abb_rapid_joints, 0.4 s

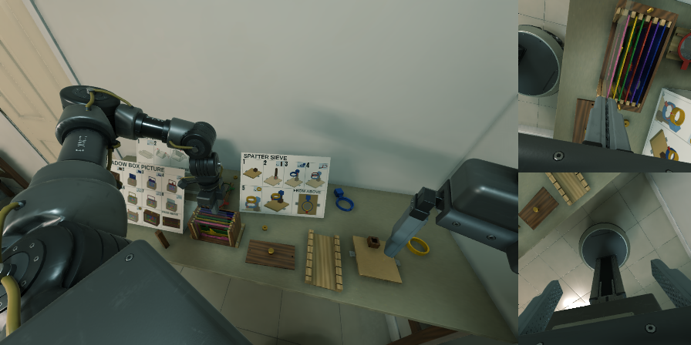R joints 142 16 -86 125 -70 50 -149, 309 -73 568, 0 0 -100, 0 -100 0, 110. L joints 110 66 -128 124 -70 -4 -102, 384 433 234, 0 0 -100, 91 40 0, 1. Torso joints 876. Base. Head 36 40. Camera 120 50 781, 62 44 -65, 58 -81 0
T_ROB_R: MoveAbsJ [141.6,15.7,-85.8,125.2,-69.6,49.9,-148.8], vmax, fine, tool0;
T_ROB_R: g_MoveTo 110.0;
T_ROB_L: MoveAbsJ [110.2,66.2,-128.0,123.7,-69.6,-3.7,-102.0], vmax, fine, tool0;
T_ROB_L: g_MoveTo 1.3;
Set_torso [875.7];
Set_base [0.0,0.0,0.0];
Set_head [35.5,40.2];

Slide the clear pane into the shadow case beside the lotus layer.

T_ROB_R: MoveAbsJ [141.9,15.7,-85.8,124.8,-69.8,50.3,-149.3], vmax, fine, tool0;
T_ROB_L: MoveAbsJ [98.2,65.5,-124.7,119.0,-64.4,-9.7,-105.8], vmax, fine, tool0;
T_ROB_L: g_MoveTo 0.2;
Set_torso [872.6];
